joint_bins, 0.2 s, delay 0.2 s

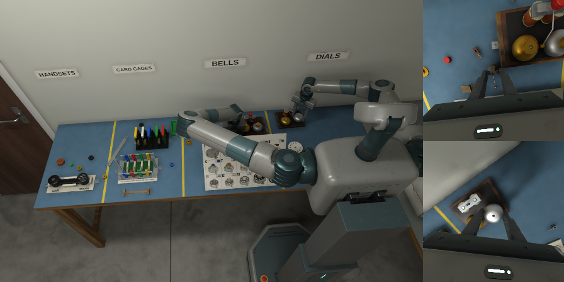R joints 79 15 -103 72 -96 72 -80, 676 -57 62, 0 0 -100, -65 -76 0, 57. L joints 85 56 -117 107 -109 58 -122, 557 361 56, 11 0 -99, 0 -100 0, 36. Torso joints 907. Base. Camera -422 523 1421, 58 -3 -81, -7 -100 -2

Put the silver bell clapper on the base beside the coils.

127 127 128 127 128 128 127 93 128 128 128 128 128 128 128 0 128 128 128 128
